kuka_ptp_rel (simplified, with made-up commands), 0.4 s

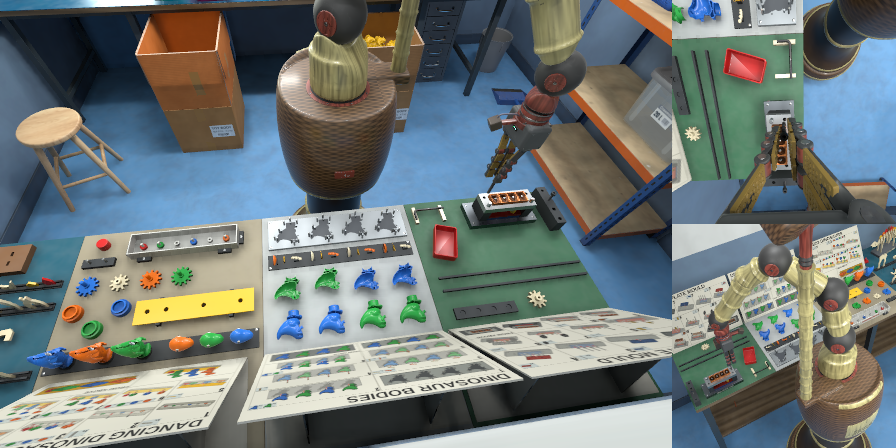R joints -49 10 36 101 0 33 -40, 354 375 173, 0 0 -100, -100 1 0, 11. Torso joints 282. Base. Camera 877 -134 800, -56 10 -83, 14 99 2

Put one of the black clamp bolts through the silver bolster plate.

PTP_REL {A1 -0.08, A2 2.47, A3 1.09, A4 -1.13, A5 0.07, A6 -1.73, A7 0.01}
GRIP(0.5)
